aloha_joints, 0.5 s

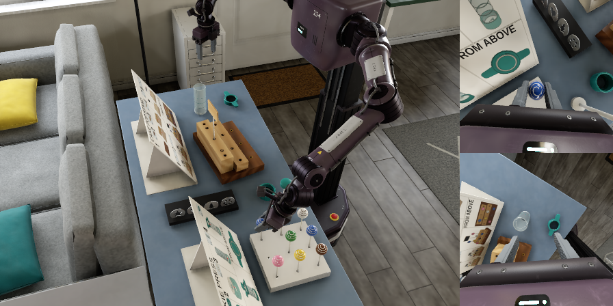R joints 128 63 -125 121 -81 14 32, 407 -287 273, 0 0 -100, -93 -36 0, 70. L joints 89 60 -120 62 -38 31 57, 592 446 116, 32 -35 -88, -74 -67 0, 30. Torso joints 867. Base. Camera 1083 1094 1257, -35 -61 -71, -87 49 2
[1.557, 1.048, -2.103, 1.076, -0.656, 0.547, 0.988, 0.27, 2.239, 1.098, -2.187, 2.104, -1.420, 0.239, 0.565, 0.63, 0.867, 0.000, 0.000, 0.000]

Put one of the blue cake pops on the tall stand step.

[1.662, 1.119, -2.085, 1.175, -0.750, 0.540, 0.949, 0.26, 2.239, 1.099, -2.187, 2.103, -1.421, 0.239, 0.564, 0.63, 0.867, 0.000, 0.000, 0.000]
